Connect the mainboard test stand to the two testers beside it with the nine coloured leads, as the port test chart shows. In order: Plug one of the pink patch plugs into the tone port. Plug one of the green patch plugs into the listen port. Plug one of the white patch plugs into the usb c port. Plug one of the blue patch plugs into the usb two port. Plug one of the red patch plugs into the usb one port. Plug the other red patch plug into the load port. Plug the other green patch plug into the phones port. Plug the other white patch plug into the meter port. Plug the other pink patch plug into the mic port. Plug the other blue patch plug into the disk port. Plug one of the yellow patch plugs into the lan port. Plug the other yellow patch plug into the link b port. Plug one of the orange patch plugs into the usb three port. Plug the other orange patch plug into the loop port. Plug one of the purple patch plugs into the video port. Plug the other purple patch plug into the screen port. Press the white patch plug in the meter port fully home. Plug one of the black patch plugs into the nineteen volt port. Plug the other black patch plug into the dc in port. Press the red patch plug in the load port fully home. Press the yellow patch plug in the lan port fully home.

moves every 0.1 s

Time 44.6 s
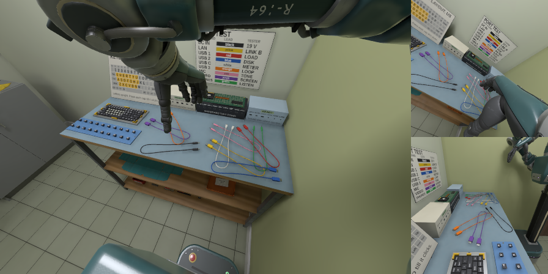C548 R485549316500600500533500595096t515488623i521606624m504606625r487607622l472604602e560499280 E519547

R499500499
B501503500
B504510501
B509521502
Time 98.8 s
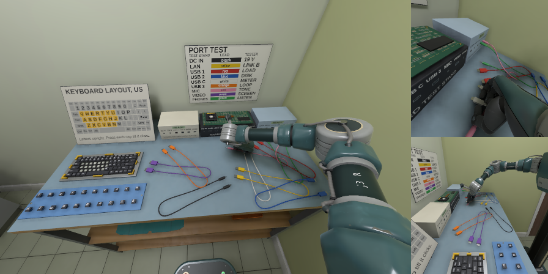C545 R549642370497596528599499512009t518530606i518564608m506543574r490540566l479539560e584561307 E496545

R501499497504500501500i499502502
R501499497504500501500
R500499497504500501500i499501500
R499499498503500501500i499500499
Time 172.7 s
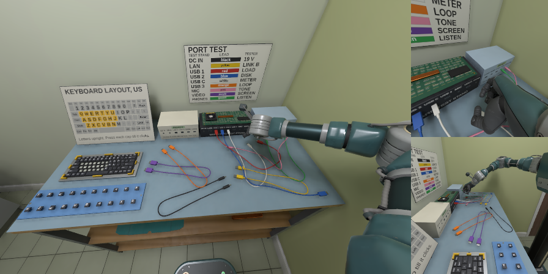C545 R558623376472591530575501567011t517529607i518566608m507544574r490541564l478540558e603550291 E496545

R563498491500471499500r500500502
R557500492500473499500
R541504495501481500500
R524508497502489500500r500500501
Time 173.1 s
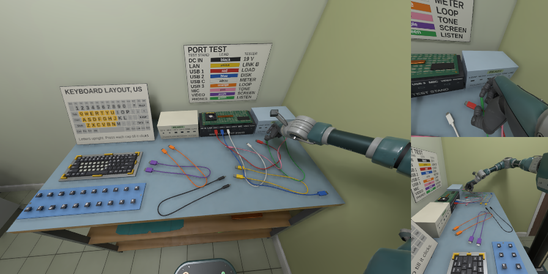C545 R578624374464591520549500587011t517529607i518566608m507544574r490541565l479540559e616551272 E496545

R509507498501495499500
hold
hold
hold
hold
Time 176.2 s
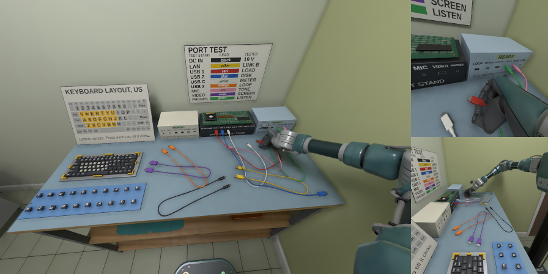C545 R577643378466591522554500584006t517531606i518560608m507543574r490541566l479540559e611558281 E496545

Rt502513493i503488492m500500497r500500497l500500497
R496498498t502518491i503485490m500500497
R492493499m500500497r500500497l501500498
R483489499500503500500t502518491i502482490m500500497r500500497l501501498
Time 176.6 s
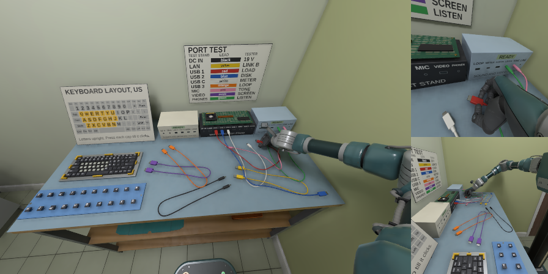C545 R575642378466591522554500584004t518533606i519559608m507543571r490541563l479540556e611558281 E496545

R473488497500506500500t501513493i501486492m500500497l501501498
R465489493500508500500t500508496i501490495m500500497r500500497l500500498
R462487492500509500500i498491495m500500497l500500498e490498514
R460484490500511500500t502508496m500500497r500501497l500500498e488496516
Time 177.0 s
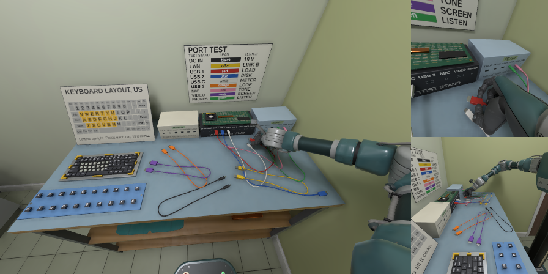C545 R565638377468591525561500579003t517533606i522559609m507543567r490540560l479540554e609558285 E496545

R458480488500513500500t503509495i501489493m500500497l500501498e486495518
R457478485499514500500t502511493i502487492r500501498e483494521
R456477485499514500500t501513492i502486491m500501498l500501499
R453480485499515500500t502515491i503484490r499501499l500501499
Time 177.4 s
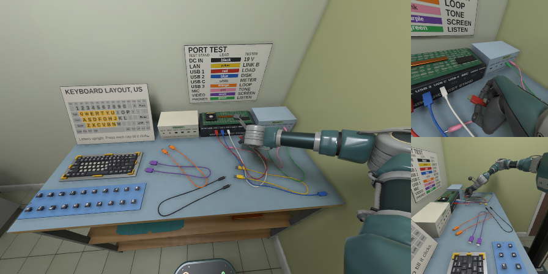C545 R549630372473591531575500566004t519533606i518559608m507544564r490542557l478541552e602555293 E496545

R449484487500516500500t501517490i503483489m500501499
R445490489500517500500i503482488r500501499
R441495490499517500500r500501499
R440498491499518500500
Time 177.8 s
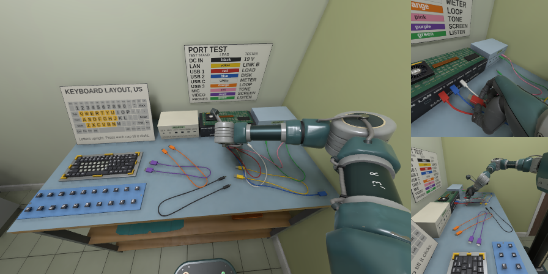C545 R525624367481591537590500544004t519533607i518559609m507545563r490543556l478542551e583556307 E496545

R440499491499518500500
R441500492499517500500
R442501494500516500500e429503518
R449505501500514499500e433498512
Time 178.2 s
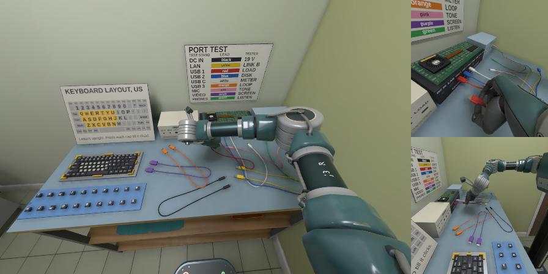C545 R502624364491591539598501521004t519533607i518559609m507545563r490543556l478542551e556560317 E496545

R458508510500510500500
R469511514500507500500
R477510514500505500500
R485507509
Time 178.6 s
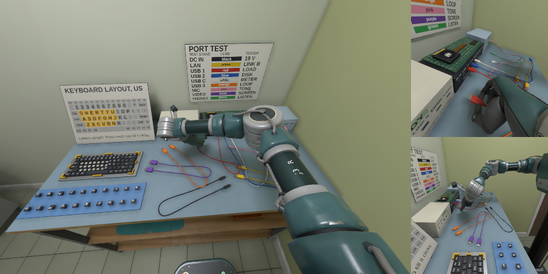C545 R488627369497592540600500509004t519533607i518559609m507545563r490543556l478542551e537561318 E496545

hold
Rt501515491i503484490
Rt500511494i502488493m500501499
Rt500507496i501491495
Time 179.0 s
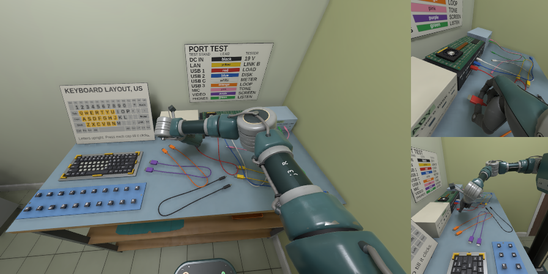C545 R487628370497592540600500509004t518533607i518559609m507545563r490543556l478542551e535562318 E496545

hold
Ri502491495
hold
hold
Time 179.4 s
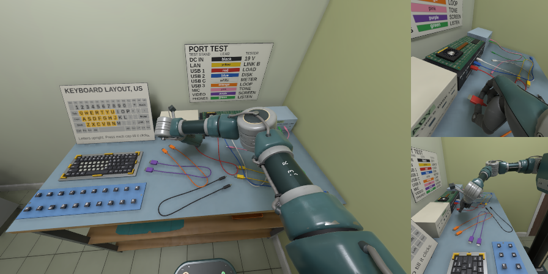C545 R487628370497591540600500509005t518533607i518559609m507546562r490543556l478542551e535562318 E496545

R499500503
R499502509499498500500
R499503514499497500500
R500504516499497499500
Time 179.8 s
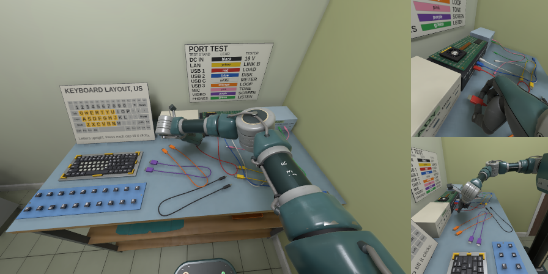C545 R487629373496592539599500510005t518533606i518559609m507546562r490543556l478542551e534562318 E496545

R500504515
R499504512
R499502508
R499501503
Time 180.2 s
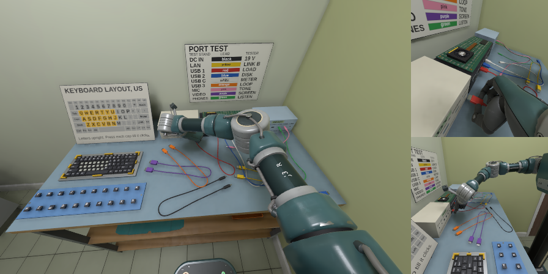C545 R486631379496592538599499512005t518533606i518559609m507546562r490543556l478542551e531563318 E496545

hold
hold
hold
R499499500500501500500
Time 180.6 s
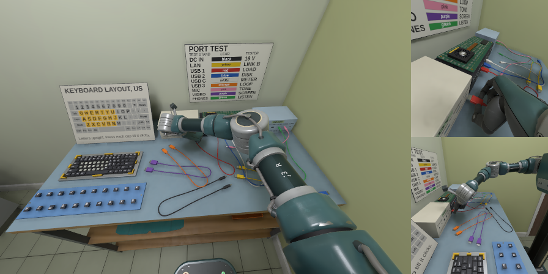C545 R486631379496592539599499512005t518533606i518559609m507546562r490543556l478542551e531563318 E496545

R499498501499501500500
R499498502499501500500
R499499503499501500500
R499499504
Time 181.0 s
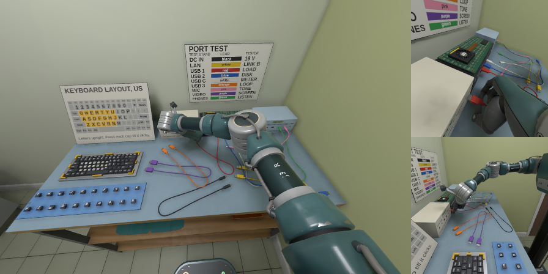C545 R486630381496593537599499511005t518533606i518559609m507546562r490543556l478542551e529563317 E496545

R499499503
R500499502t501508496i502490494m500499501
Rt501510495i502488493
Rt501512494i502486492
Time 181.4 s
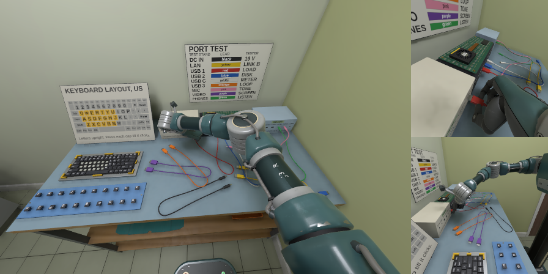C545 R486630382496593537599500511004t517533606i518559609m507545563r490543556l478542551e528564317 E496545

Rt502514492i503485490
Rt502516491i504483489
Rt502518489i504481487
Rt502519489
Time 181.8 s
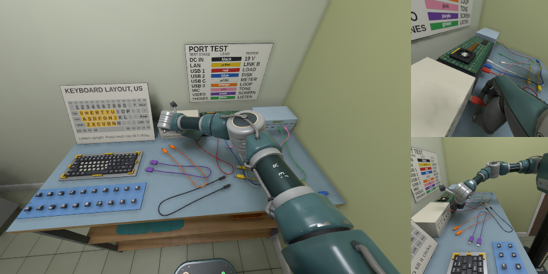C545 R486630382497593537599499511004t517533606i518559609m507545563r490543556l478542551e528564317 E496545

R500499498t503519489
R499499495
hold
Rt502515492i503484490m500500499
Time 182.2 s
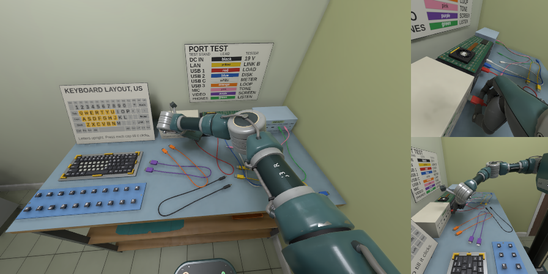C545 R486630380496593537599499511004t518533606i519559609m507545563r490543556l478542551e529563317 E496545

R500499498t501510495i502488493m500501499r500501499l500500499
Rt501508496i502490494
hold
hold
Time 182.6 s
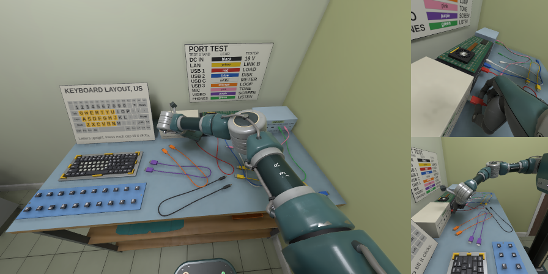C545 R486630380497593537599499511005t518533606i519559609m507546562r490544555l478542550e529563317 E496545

hold
R500498499500502501500
R500497499499502501500
R500498501499502500500
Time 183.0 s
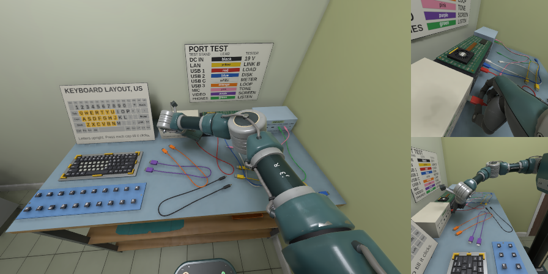C545 R486630380496593536600500509005t518533606i519559609m507546562r490544555l478542550e529563317 E496545

R499499503e495506498
R499500502
R500501501
R501502501t501510495i501488493m500499501r500500501l501500501
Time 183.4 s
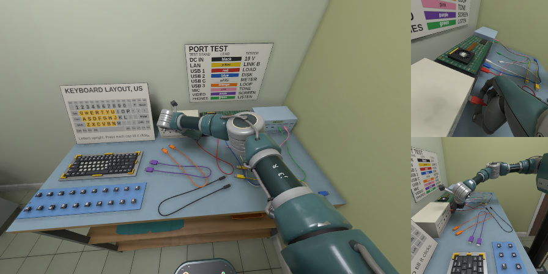C545 R486630381497593536600500508005t517533606i519559608m507546562r490544555l478542550e528565317 E496545

R501502501t502512494i502486492
R501502500t502514492i503485490
R500501500t503516491i504483489
R499500500i504484489
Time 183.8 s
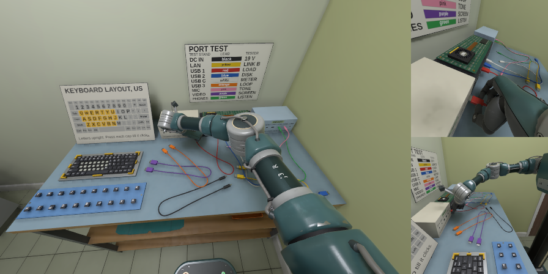C545 R486631382497593536600500508004t517533606i518559609m507545563r490544556l478542551e528565317 E496545

R499497501t502512494i502486492r500500499e498505499
Rt502514492i503485490
Rt502516491i501483488
Rt504517490i497481486
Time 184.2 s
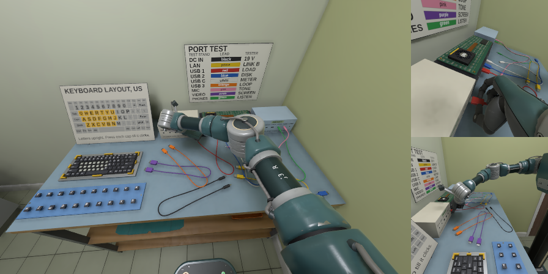C545 R486631382497593536600500508004t516533606i520560609m507545563r490544556l478542551e528566317 E496545

Rt505515492i501483488
Rt504514493i503484490
Rt503516491i504483489
Rt502518489i504482487
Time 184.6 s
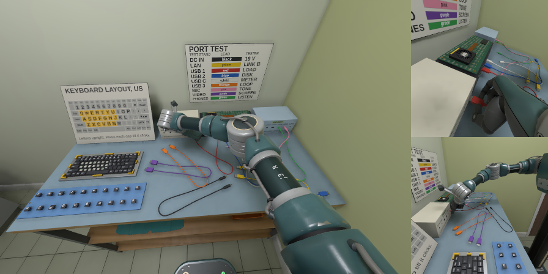C545 R486631382497593536600500508004t518533607i518559609m507545563r490544556l478542551e528566317 E496545

Rt503519489i505481487
hold
Ri504481487
hold
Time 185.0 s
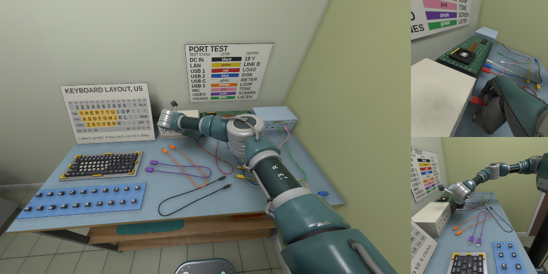C545 R486631382497593536600500508004t518533607i518559608m507545563r490544556l478542551e528566317 E496545

R500500499
hold
hold
hold
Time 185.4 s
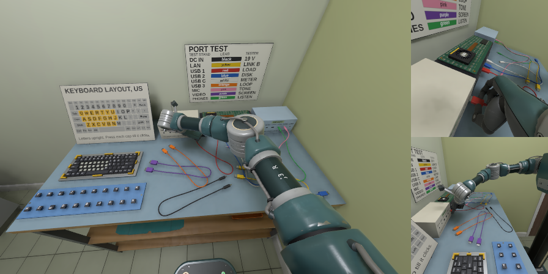C545 R486631382497593536600500508004t518533607i519559608m507545563r490544556l478542551e528566317 E496545

R499499501500502501500
R499499502500503501500t503520488i504480486e495506498
R499499503500504502500e494508498
R500499504500504502500
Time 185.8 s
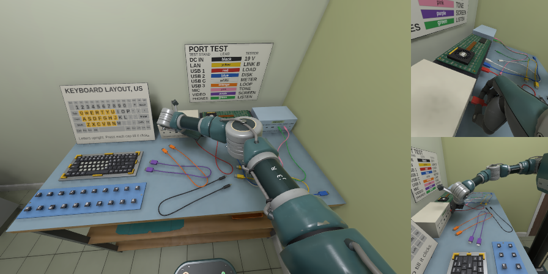C545 R486630383497593536600502504004t517533607i518559609m507545563r490544556l478542551e527568317 E496545

R501499504500503504500
R500499505501501505500
R500499505501501499500
R499499505500501492500
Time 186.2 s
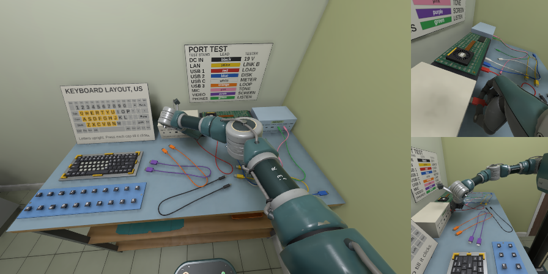C545 R486630384497593536600503502004t515533606i518559609m507545563r490544556l478542551e526568317 E496545

R498500505500501498500
R499500504500500506500
R501499505500500503500
R500499505500501494500
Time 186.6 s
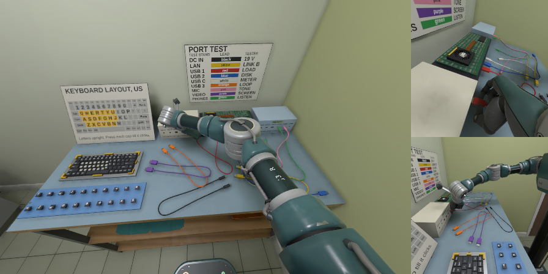C545 R486630384497593536600503501004t515533606i518559609m507545563r490544556l478542551e525568317 E496545

R499499505501501495500
R499499505501500502500
R500499505
R500499504500500502500
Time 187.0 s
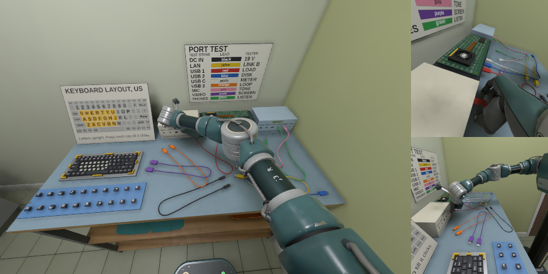C545 R486631385497593536600503500004t515533606i518559609m507545563r490544556l478542551e523568316 E496545

Rt507520488
R499498502
hold
hold
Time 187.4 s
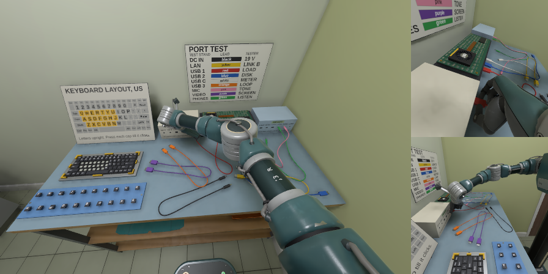C545 R486630385497593536600503500004t516533606i518559609m507545563r490544556l478542551e523568316 E496545

R500499502501501504500
R500499502501503506500
R500499503500502499500
R499499503500501492500
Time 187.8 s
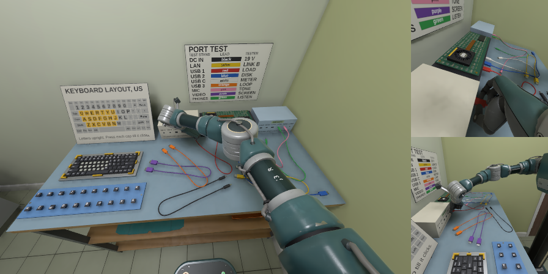C545 R486631385495593537600506498004t516533606i518559609m507545563r490544556l478542551e523568316 E496545

R499499504500501495500
R500499504500501502500
hold
R500498503501500502500
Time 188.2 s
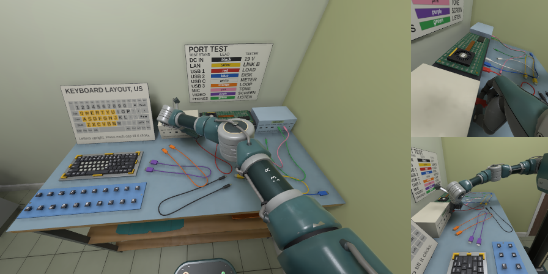C545 R486631386498593536600504497004t516533606i518560609m507545563r490544556l478542551e521569316 E496545

hold
hold
R500498502500498500500
R500499500500495500500
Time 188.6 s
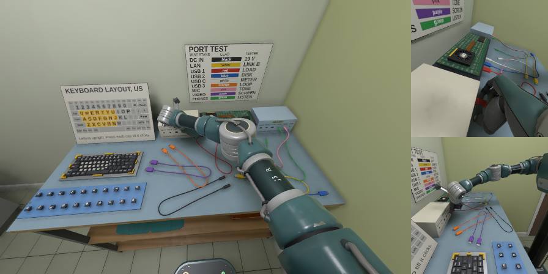C545 R486631386497593536600504499004t516533606i518560609m507545563r490544556l478542551e522569316 E496545

R501499499500494500500
R501499498500495500500
R500499498500497500500
R500499498
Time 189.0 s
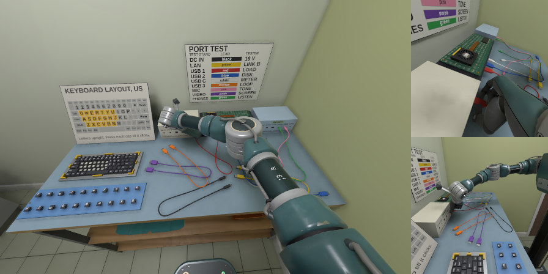C545 R486631385495593536600504505004t517533607i518559609m507545563r490544556l478542551e526568316 E496545

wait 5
R501499499
hold
hold
R500499499t503511495i502489493
R499499499t501500500i500499500
Rt500499500i500501500
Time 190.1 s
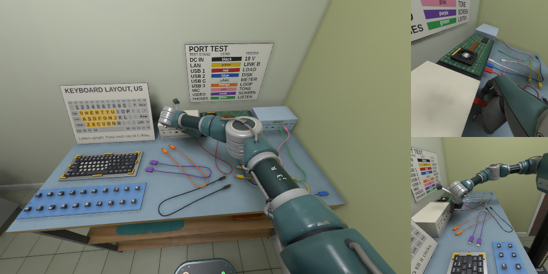C545 R486631385495593536600504505004t518533607i518559609m507545563r490544556l478542551e527568316 E496545

R499498499t500498500i500502500
R500491498501500500500t500497500i500502500
R500483494502499500500t500497500i500503500
R500478483504499499500t500497500i499505499m500499504r500498504l500498503e517493503
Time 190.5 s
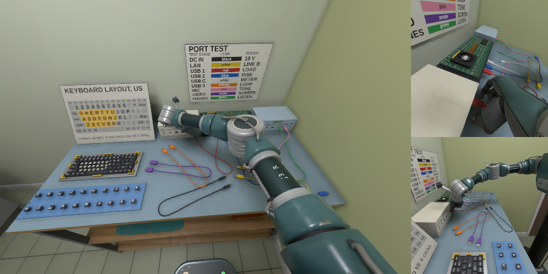C545 R486627384494593538600504506009t518529607i518562609m507545563r490544556l478542551e529566317 E496545

R501479474507499498500t500499500m500498507l500499503
R501483473508499498500i500502499m500498507r500498507l501498506
R501487478506499498500i500500499m500500506r500499504l500499504e511492502
R500492487503499499500m500501504r500500503l500500503e506492501
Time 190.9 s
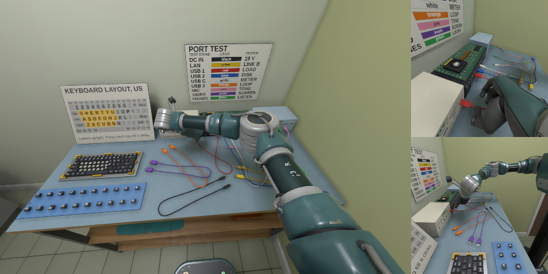C545 R487620375496589546600501508011t518528607i517566608m507543571r490541562l479540556e536563318 E496545

R499497494m500501503r500500502l500500502
Rr500500502
Rr500500502
Rl500500501
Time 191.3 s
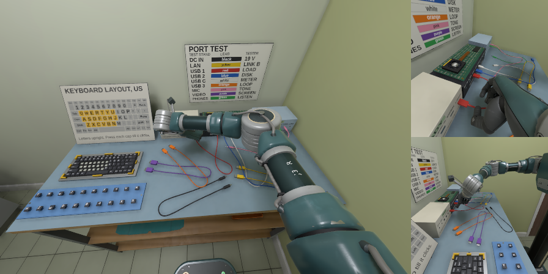C545 R487619374496588547600501508011t518528607i517566608m507543574r490541565l478540558e537562318 E496545

Rr500499501
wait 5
R499500499
hold
hold
hold
R509499499500501499500t500502499i500499500
R521500499499502499500t500504498i501496499m500500498r500500498l501500499
R536500499498503500500t500501499i500499500m500500501r499500500l501499500
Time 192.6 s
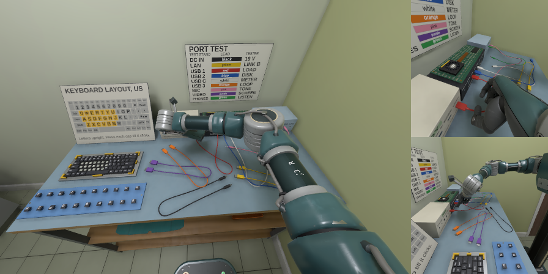C545 R491619374497589546600500507009t518530606i518564607m507543573r490540565l478540559e540562318 E496545

R547500499497504500500t500499500r500500501e538491499
R555500499496504500500l500500501e540477498
R559501498495505500500e542478495
R560500498495505500500
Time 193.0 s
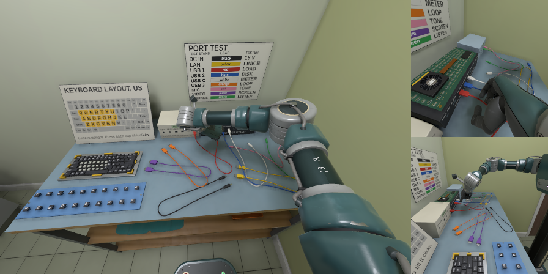C545 R512619374499591542600500501010t518529606i518564608m507543574r490540566l479539560e557554317 E496545

R560502498495505500500
R560501498496505500500
R561501498496505500500
R560501499496505500500
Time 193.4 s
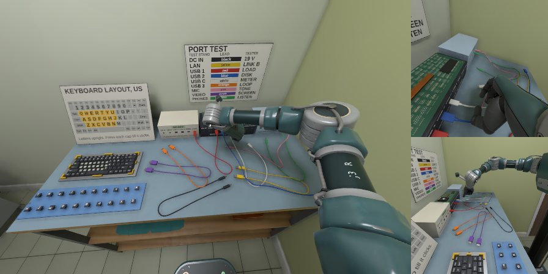C545 R537621373502593536600501494010t518529606i518564608m507543575r490540566l479539560e575553312 E496545

R560501499495505500500
R560500499495505500500
R560500498496505500500
R556500498497505500500
